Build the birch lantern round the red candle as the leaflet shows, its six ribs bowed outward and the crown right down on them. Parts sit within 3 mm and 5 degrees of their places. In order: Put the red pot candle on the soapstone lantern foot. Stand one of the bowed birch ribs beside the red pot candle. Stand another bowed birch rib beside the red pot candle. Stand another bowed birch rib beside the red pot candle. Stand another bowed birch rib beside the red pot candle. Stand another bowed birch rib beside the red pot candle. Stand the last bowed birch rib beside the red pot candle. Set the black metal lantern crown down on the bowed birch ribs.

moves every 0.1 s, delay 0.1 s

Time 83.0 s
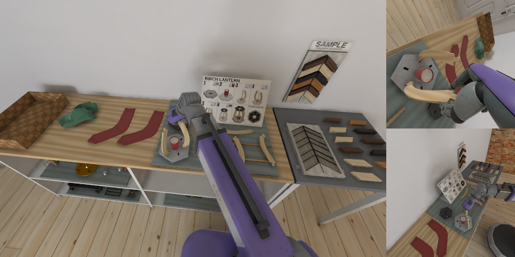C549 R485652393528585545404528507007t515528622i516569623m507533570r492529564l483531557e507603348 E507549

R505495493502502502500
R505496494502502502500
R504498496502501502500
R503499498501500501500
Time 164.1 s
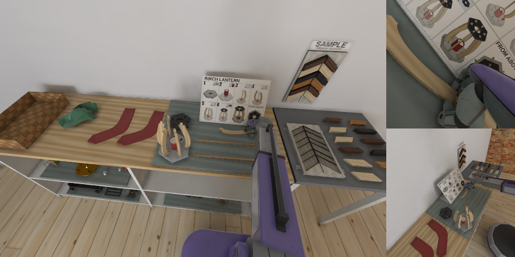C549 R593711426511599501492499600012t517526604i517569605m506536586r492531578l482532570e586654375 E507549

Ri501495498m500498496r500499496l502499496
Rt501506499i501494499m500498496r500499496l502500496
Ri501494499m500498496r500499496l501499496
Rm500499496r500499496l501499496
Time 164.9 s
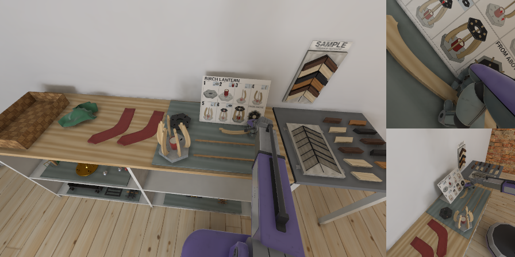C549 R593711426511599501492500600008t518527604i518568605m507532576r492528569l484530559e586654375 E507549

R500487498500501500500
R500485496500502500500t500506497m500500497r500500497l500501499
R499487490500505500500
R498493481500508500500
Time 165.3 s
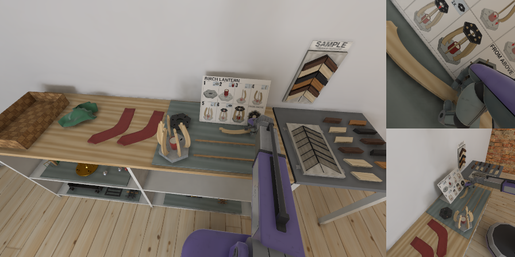C549 R592706425512599501494500600008t518527604i518567605m507532572r492528566l483531557e584650373 E507549

R496497474500511500500m500501498r500501498
R495499472500512500500
R495499472500512500500
R494499473500511500500
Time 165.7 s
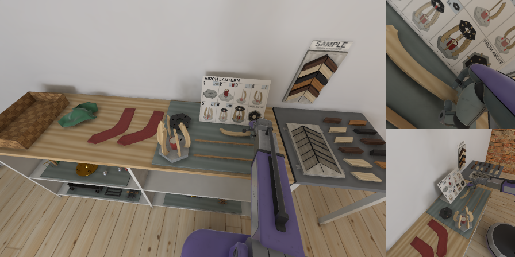C549 R591705415511599499510500599008t518527604i518568605m507533570r492529565l483531557e578649362 E507549

R493499473499512500500
R492499474499512500500
R493501478500510499500
R496505485500506499500
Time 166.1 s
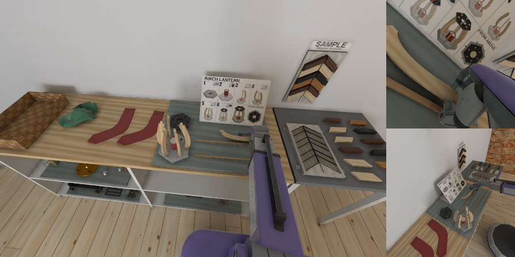C549 R588705403511599497528500596008t518527604i518568605m507533570r492529565l483531557e571648353 E507549

R498508492499503500500
R499509497
R500507499t500503499i500497499
R500503499500500500500t500499500i500499500r500499500
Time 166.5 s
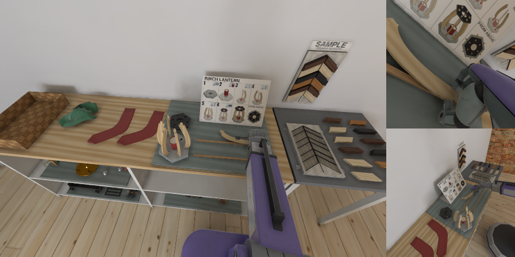C549 R587708401511599496532500595008t518527604i518568605m507533570r492529565l483531557e570651351 E507549

Ri500501500r500499500
Rr500500499
Rt500499500r500501500
Rt500498500i500501500
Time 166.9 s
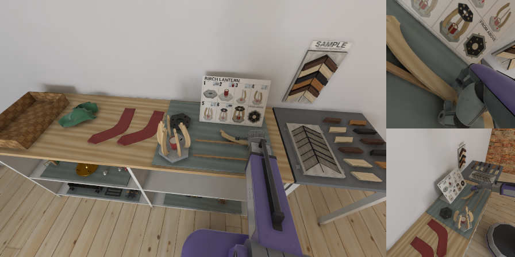C549 R587709400511599496532500595010t518526604i518569605m507533570r492528565l483531557e570651351 E507549

Rt499494501i499505499m500500501
Rt499493502i499508500m500501508r500500504l500500502
Rt499496501i499506500m500502509r499499506l500500508
Ri500502500m499502509r499502509l500499508
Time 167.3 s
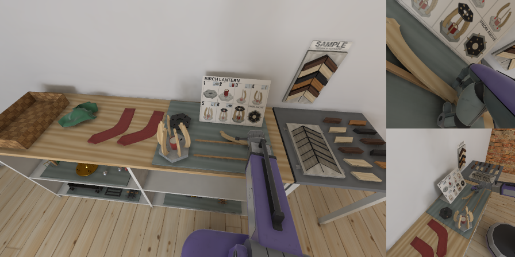C549 R587709400511599496532500595019t517520605i517575605m507533574r492529567l483531558e570651351 E507549

Rm499503508r499502507l499501509
Rm499502507r500502505
Rm500501506r500501503l500502505
hold
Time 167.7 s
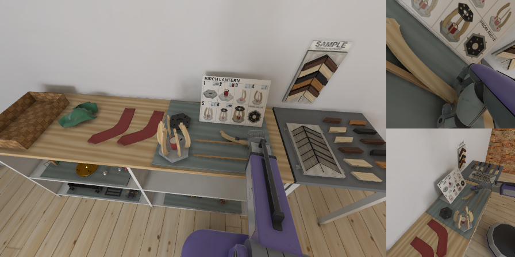C549 R587709400511599496532500595021t517520605i517576605m506536584r492531576l482532568e570651351 E507549

hold
R501498499
R501497499l500500501
R500495500
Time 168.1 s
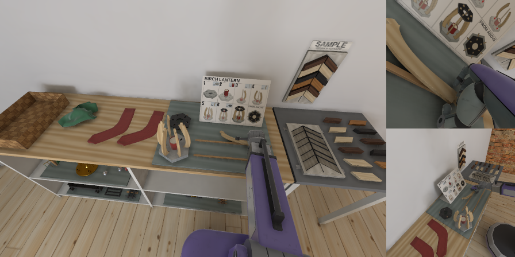C549 R587708400511599496532500595021t517520605i517576605m506536587r492531578l482532570e570651351 E507549

R500492500
R500488499
R501484499
R501483500
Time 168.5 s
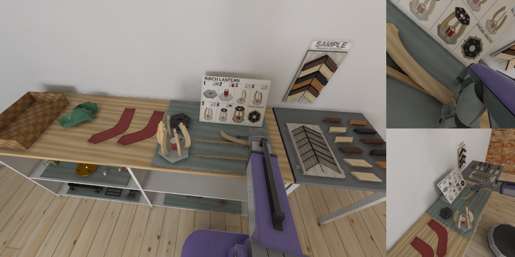C549 R587704400511599496532500595021t517520605i517576605m506536587r492531578l482532570e570647351 E507549

R500487500
hold
R500498499
hold
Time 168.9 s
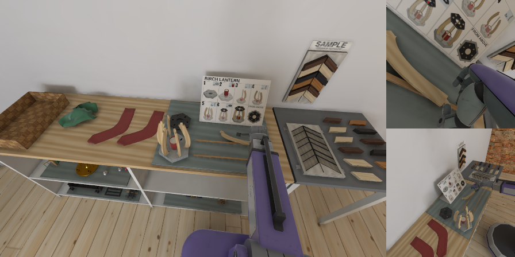C549 R587701400511599496532500595021t517520605i517576605m506536587r492531578l482532570e570644351 E507549

hold
Rt500499501i499501502
Rt501496506i499507509
Rt502486513i498517514
Rt500477514i499522511
Rt497476510
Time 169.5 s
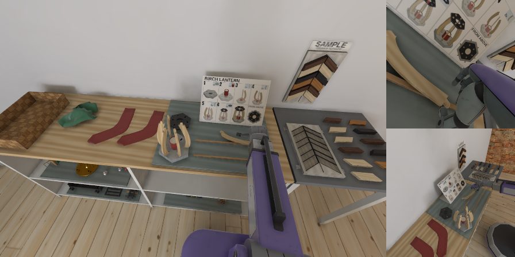C549 R587701400511599496532500595042t518507618i515593619m506536587r492531578l482532570e570644351 E507549

Rt499485504i501511500
Rt500492501
hold
Rt498498500
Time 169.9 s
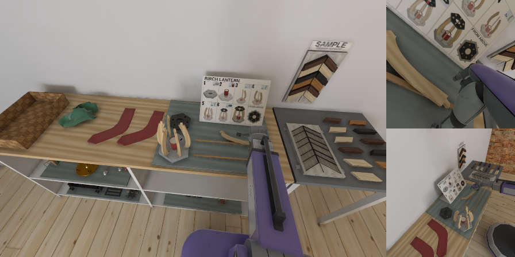C549 R587701400511599496532500595064t517491622i516603619m506536587r492531578l482532570e570644351 E507549

R501499500500500501500t498505500i500497501
R500499500500500502500t499509500i500494502
R500499500499501503500t500511500i500491503
R500499500499501503500t500511500i500490503
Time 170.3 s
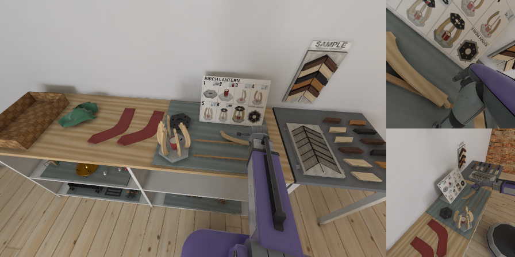C549 R586700401509600495532502595053t515499622i516598620m506536587r492531578l482532570e571644352 E507549

R501499500499500503500t499511500i499490502
R500499499499500503500t499511500i499490502
R500499499499500503500t500509500i500489501
R500500500499500503500t500506500i500493501
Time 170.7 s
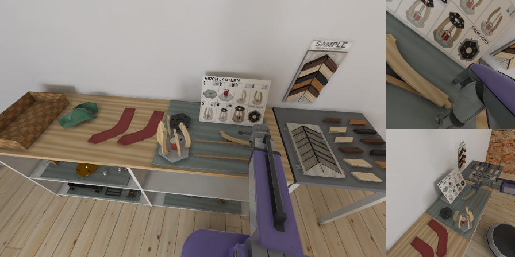C549 R586700401504600494532504595034t515511622i515585623m506536587r492531578l482532570e573643352 E507549

R501500500500501503500t500505500i500496500
R501499500500501504500t500499500i500498500
R500499500499500504500t501505499i501486499m500500498r500500498l500500499
R500499500499500503500t501496500i500499500m500501500r499500500l500500501
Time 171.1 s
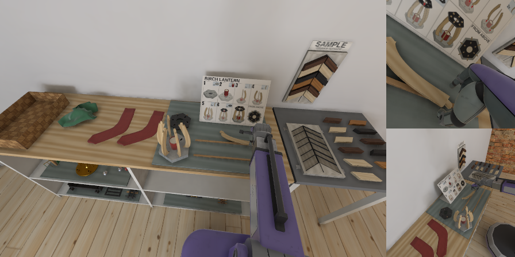C549 R586700401499600493533507594027t515515622i516578623m506536586r492531578l482532570e575643353 E507549

R500499500499500502500t500499500i499501500
Rt500501500i500501500
Rt500503500i500501500m500500501
Ri500501500r501500500
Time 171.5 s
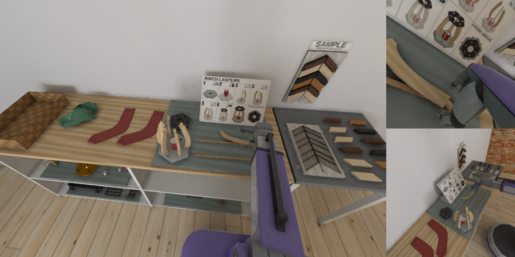C549 R586700401497600492533509594026t516516622i516576623m506537586r491531578l481532570e575643354 E507549

Rt499502500i499500500
Rt500502500i500496500r500500499
Rt500511498i501487499m500499497r500499497l501500498
Rt500501500i500499500m500500499r500500499l500501500
Rt500499500i500503500m500500501
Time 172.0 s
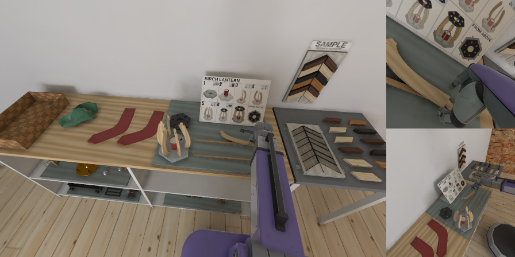C549 R586700401497600492533508594016t515522621i516570623m506536586r491531577l482532569e575643354 E507549

Rm500500502
Rm500500501
Rl501500501
hold
R501502499
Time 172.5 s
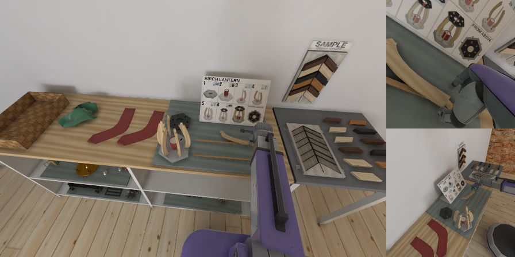C549 R586700401497600492533508594022t515519622i516575623m506536587r492531578l482532570e575643354 E507549

R501506498
R500509498
R500510499
R500509500
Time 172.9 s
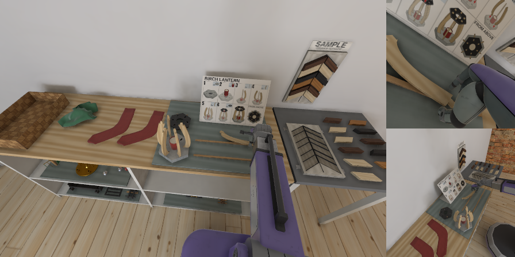C549 R586704401497600492533509594022t515519622i516575623m506536587r492531578l482532571e575646354 E507549

R500506499
R500503499
hold
hold
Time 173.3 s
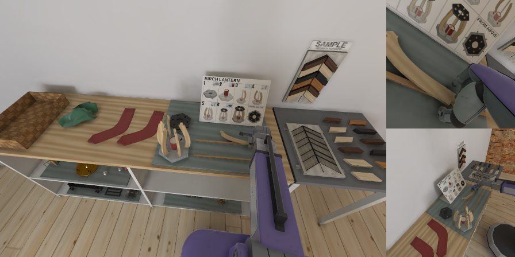C549 R586706401497600492533508594022t515519622i516575623m506536587r492531578l482532571e575647354 E507549

Rt500502500i500499500
Rt500505500i500496500
hold
Rt500504500i500496500
Rt500504500i500496500
Ri500496500
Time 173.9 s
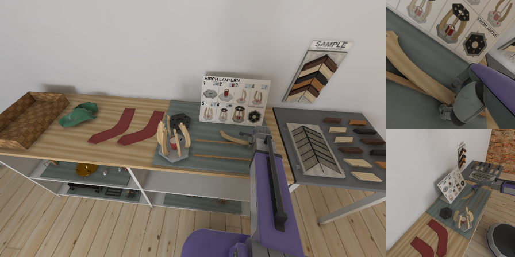C549 R586706401497600492533508594015t515524622i516571623m506536587r492531578l482532571e575647354 E507549

Rt500504500i500496500
Rt500504500
Rt500502499i500496499
Rt500504498i500494499m500499496r500499496l501499497
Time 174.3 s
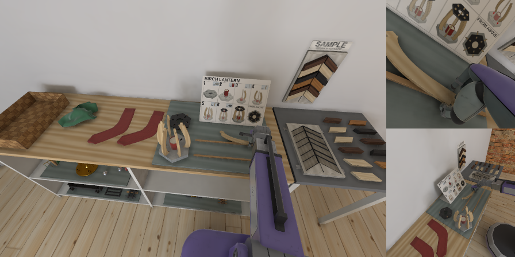C549 R586706401497600492533508594011t515526622i515569623m506536587r492531578l482532571e575647354 E507549

Rm500498496l501499496
Rt500506499m500498496r500499496
Rm500498496r500499496l501500497
Rm500499496r500499496l501500497
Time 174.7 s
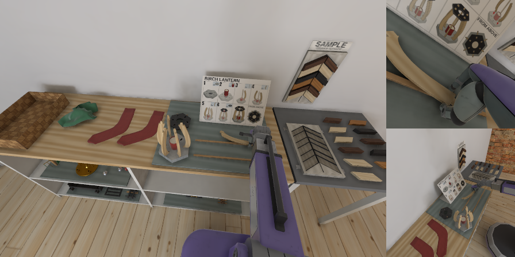C549 R586706401497600492533508594010t515526622i515567623m506534582r492530574l482531566e575647354 E507549

hold
Rm500500497r500500497l501500498
R500494500
R500488500
R498482500
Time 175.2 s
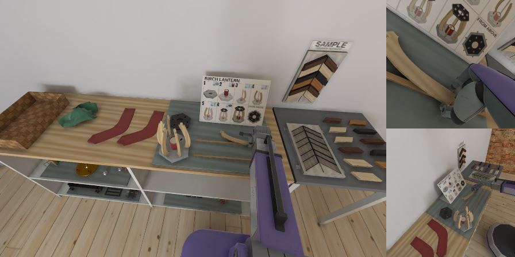C549 R586705401497600492533508594010t515526622i515568623m507534579r492530571l483531563e575646354 E507549

R496478500500500499500
R493471501500500498500
R491464503499500498500
R486460505499500497500
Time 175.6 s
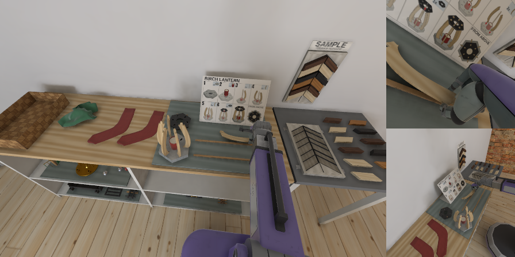C549 R583694401499600492533508594010t515526622i515568623m507534578r492530570l483531563e572636354 E507549

R481458506499500497500
R475457508498500496500
R470459510498499495500
R464462512498499494500
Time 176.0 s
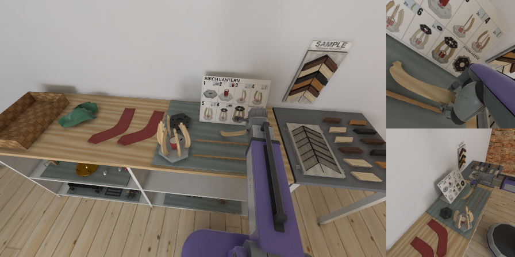C549 R574676405505599490533508594010t515526622i515568623m507534578r492530570l483531563e561621358 E507549

R460465514498499494500
R462467513498499495500
R468467510498499496500
R480465506499498498500
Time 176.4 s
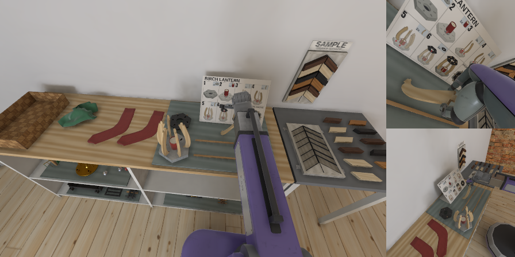C549 R559661410514598487533508594010t515526622i515568623m507534578r492530570l483531563e545609365 E507549

R490465501499495499500
R491473498499486500500
R487484497499478500500
R485493496499474500500
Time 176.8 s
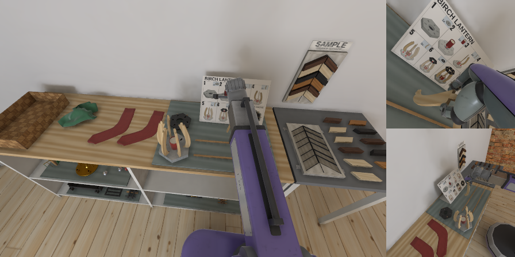C549 R553648411518598488519509598010t515526622i515568623m507534578r492530570l483531563e543600364 E507549

R484497495498472500500
R483499495498470499500
R483499495499470499500
R483499495499470500500
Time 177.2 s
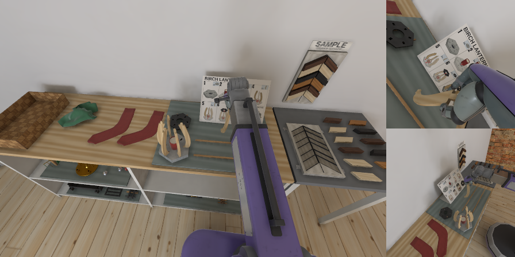C549 R545647409524597494478512597010t515526622i515568623m507534578r492530570l483531563e544599361 E507549

R483499495499470500500
R483499495499471499500
R483499495499471499500
R483499495499470499500
